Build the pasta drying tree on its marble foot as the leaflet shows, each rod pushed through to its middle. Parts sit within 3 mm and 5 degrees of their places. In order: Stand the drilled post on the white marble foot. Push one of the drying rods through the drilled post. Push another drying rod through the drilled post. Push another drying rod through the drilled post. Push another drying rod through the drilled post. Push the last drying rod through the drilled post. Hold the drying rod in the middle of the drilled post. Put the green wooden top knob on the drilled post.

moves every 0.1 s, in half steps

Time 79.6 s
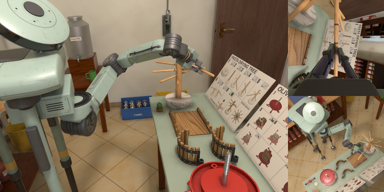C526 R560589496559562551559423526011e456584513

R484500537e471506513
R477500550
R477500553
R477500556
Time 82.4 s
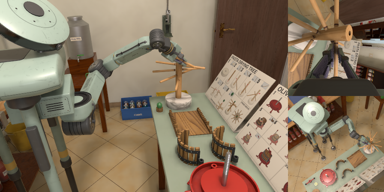C526 R546589529558563552559424526011e434593521

hold
R500502500
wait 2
R500502500497500500515
hold
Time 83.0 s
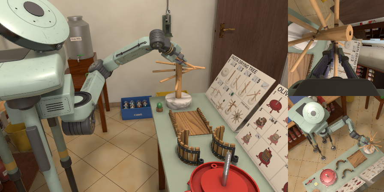C526 R546590529558563552559424526012e434594522

R500500500
hold
hold
hold
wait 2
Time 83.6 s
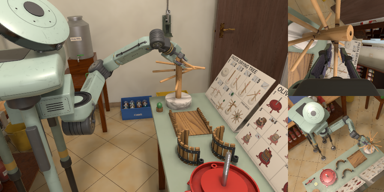C526 R546590529558563551559424527026e434594522

R488488489
R477474478
R470466474501502501500
R470470477502506504500
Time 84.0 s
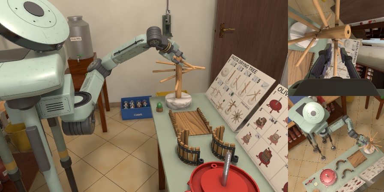C526 R542585525558563551559424526026e433592521

R471480487503516508500e476492499
R474488495503528511500e470502502
R475492503503532514500
R478496506505534515500
